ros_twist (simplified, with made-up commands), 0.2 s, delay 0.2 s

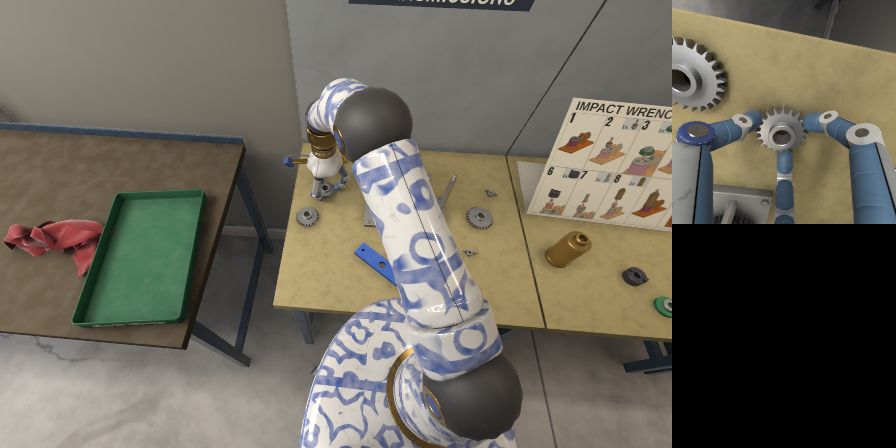R 557 253 711, 0 0 -100, 95 -31 0, 46, tips 0 -33 146, 25 16 145, -26 16 146. Base. Camera 7 159 1453, 50 6 -86, 12 -99 0

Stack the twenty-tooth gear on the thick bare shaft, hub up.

twist: {linear: {x: -0.005, y: -0.038, z: 0.204}, angular: {x: 0.00, y: 0.00, z: 0.00}}
gripper: {position: 0.031}
thumb: {thumb_x: 0.000, thumb_y: 0.000, thumb_z: 0.000}
index: {index_x: 0.000, index_y: 0.000, index_z: 0.000}
middle: {middle_x: 0.000, middle_y: 0.000, middle_z: 0.000}
cmd_vel: {linear: {x: 0.000, y: 0.000}, angular: {z: 0.00}}
